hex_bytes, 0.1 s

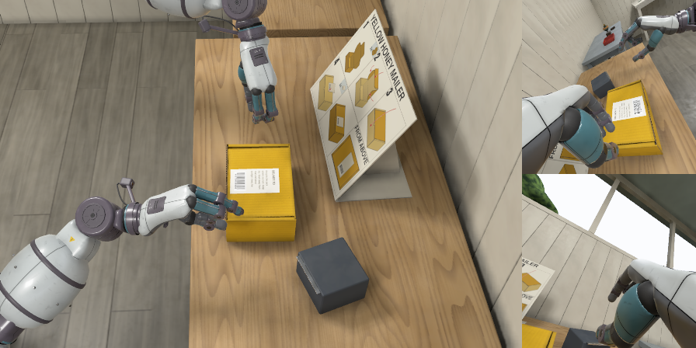R -50 1020 814, 88 47 5, 47 -86 -18, 30, tips 21 23 153, 22 93 155, 9 54 93. L 9 1014 1131, 1 100 0, -40 1 92, 20, tips 22 -37 153, 30 -78 154, 6 -79 154. Base. Camera 1197, 1 74 68, 100 -2 0

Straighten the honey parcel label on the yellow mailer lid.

7FF8017F1800800800BEA800800800800800800800800800800800800800800800D4A800800800800800800800800800800800800
